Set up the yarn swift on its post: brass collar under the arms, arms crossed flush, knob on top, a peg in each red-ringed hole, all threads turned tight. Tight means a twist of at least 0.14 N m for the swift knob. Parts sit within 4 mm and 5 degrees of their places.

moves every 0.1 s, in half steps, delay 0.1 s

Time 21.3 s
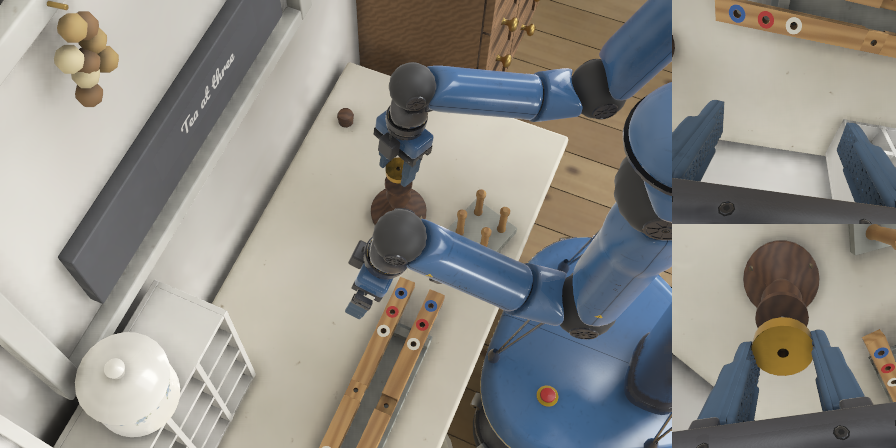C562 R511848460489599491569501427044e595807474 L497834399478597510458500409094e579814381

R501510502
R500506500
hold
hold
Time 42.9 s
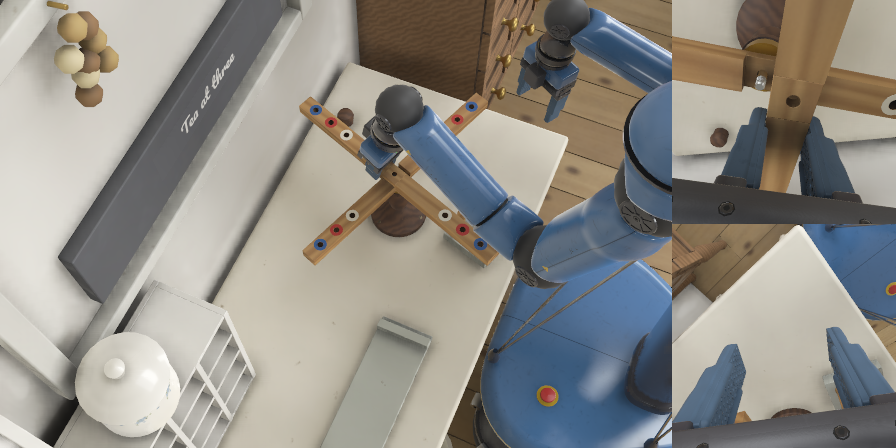C562 R578854499492599494558500418068e653811466 L503844461486598514429500429029e566810399

hold
L500500506
L503500514
L508502521
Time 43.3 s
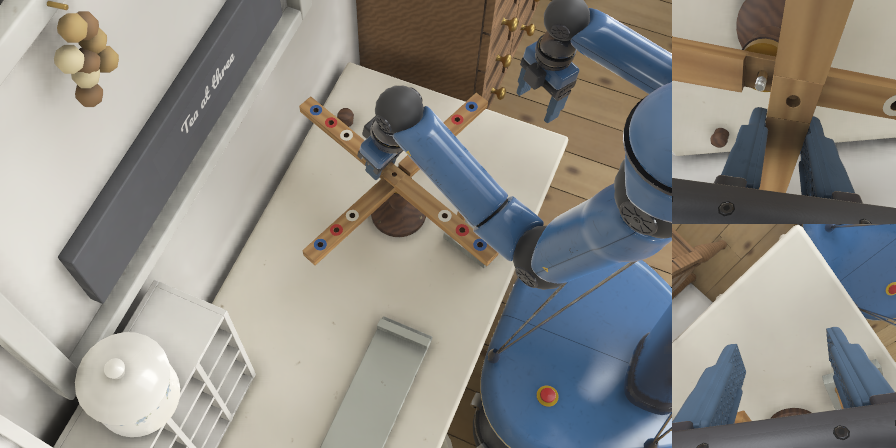C562 R578854498492599494558500418068e653811466 L503844462486598515429500430029e566810399

L509502522497500499500
L508504521
L506504517500500500500
L502502510
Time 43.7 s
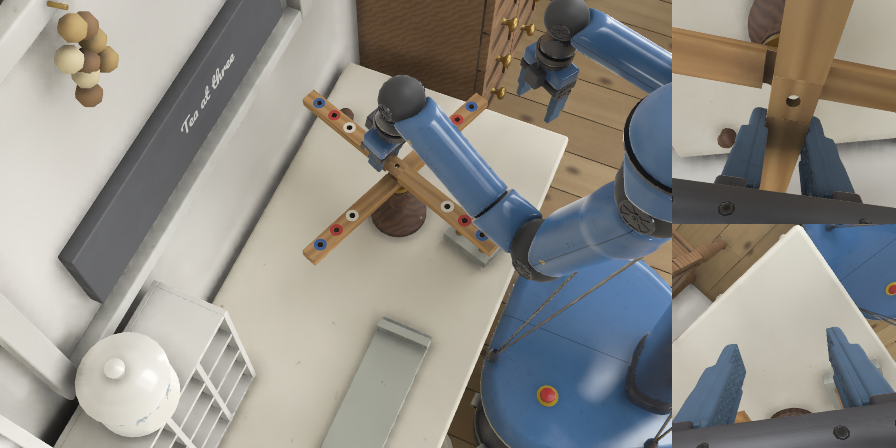C562 R578854498492599494558500418068e653811466 L505845466486598513429500430029e565810402

L501502504
L501508502
L500512500
L502512499
